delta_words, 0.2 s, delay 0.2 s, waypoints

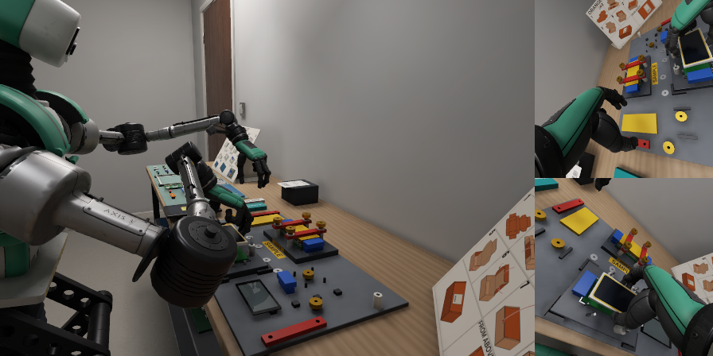R -97 320 755, -1 100 -3, 92 2 39, 53, tips 15 13 124, 24 81 125, 7 81 125, -10 42 56, -22 41 51. L -50 253 1009, 1 100 -1, -81 1 59, 65, tips 15 -7 124, 24 -87 125, 6 -87 125, -10 -40 66, -21 -39 60. Base. Camera 400, 0 23 97, 100 -1 0

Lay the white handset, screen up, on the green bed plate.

R down 10 away 1 tipaway 2 ccw 1 tipright 1 close 14t501518497i499490499m500490498r500501499l501499501 L right 0 tipaway 0 open 1t500500501i500500500m500500500r500500499l500500500 B500499500
